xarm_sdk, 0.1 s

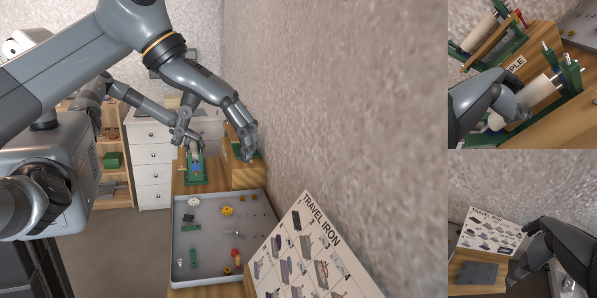R 413 -331 589, 0 0 -100, 91 -42 0, 96, tips 17 -13 122, 29 106 123, 6 107 125, -18 107 121. L 482 562 125, 1 3 -100, -100 10 0, 37, tips 17 -19 124, 26 -73 124, 6 -73 125, -15 -73 121. Base. Camera 340 -730 775, 20 88 -44, 97 -22 1
right.set_servo_cartesian([412.7, -330.8, 589.0, -179.8, -0.1, 65.0])
right.set_gripper_position(850)
right.move_thumb(16.8, -12.7, 121.9)
right.move_index(29.1, 106.0, 123.5)
right.move_middle(5.6, 107.0, 124.6)
right.move_ring(-18.0, 106.8, 121.1)
left.set_servo_cartesian([482.2, 562.0, 124.7, -179.7, 1.6, -95.5])
left.set_gripper_position(330)
left.move_thumb(16.7, -19.3, 123.6)
left.move_index(25.9, -73.1, 124.3)
left.move_middle(5.6, -73.1, 125.0)
left.move_ring(-15.0, -73.5, 120.8)
base.move(0.0, 0.0, 0.0)

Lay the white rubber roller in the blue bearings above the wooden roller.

right.set_servo_cartesian([412.5, -330.7, 589.1, -179.8, -0.1, 65.0])
left.set_servo_cartesian([482.4, 562.4, 126.4, -179.7, 1.6, -95.6])
left.set_gripper_position(199)
left.move_thumb(18.6, -43.4, 117.5)
left.move_index(24.9, -61.0, 121.5)
left.move_middle(5.6, -65.0, 122.9)
left.move_ring(-15.0, -69.5, 119.9)
